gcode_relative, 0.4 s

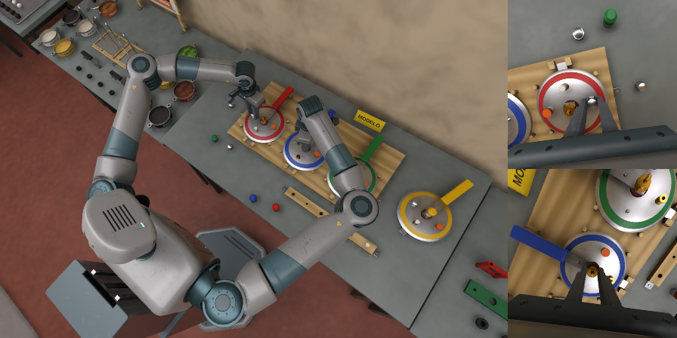R 671 -90 913, 0 0 -100, -94 -35 0, 26. L 670 181 903, 0 1 -100, 8 100 1, 25. Base. Camera 216 -345 1961, 22 32 -92, 61 -78 -12

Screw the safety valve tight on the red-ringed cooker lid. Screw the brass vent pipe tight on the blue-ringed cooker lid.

T1 G91 G1 X-0.2 Y-1.0 Z-0.2 A-0.1 B0.0 C-48.3 S0.0
T2 G91 G1 X0.0 Y0.3 Z0.8 A0.0 B0.0 C-48.3 S0.0
